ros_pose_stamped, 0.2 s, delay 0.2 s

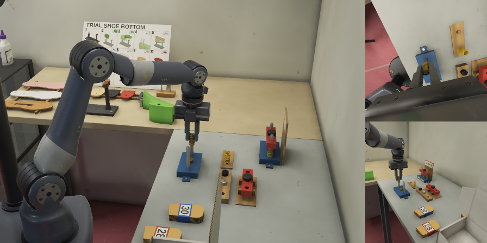R 516 209 95, -1 1 -100, 95 -31 -1, 18. Base. Camera 287 -1069 821, 14 88 -46, 99 -15 0
pose: {position: {x: 0.5157, y: 0.2087, z: 0.0946}, orientation: {x: -0.811, y: -0.586, z: 0.000, w: 0.005}}
gripper: {position: 0.0178}
base: {forward: 0.0000, left: 0.0000, turn_left: 0.000}

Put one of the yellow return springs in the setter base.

pose: {position: {x: 0.5156, y: 0.2089, z: 0.0548}, orientation: {x: -0.813, y: -0.582, z: 0.000, w: 0.005}}
gripper: {position: 0.0004}
base: {forward: -0.0001, left: -0.0001, turn_left: 0.000}
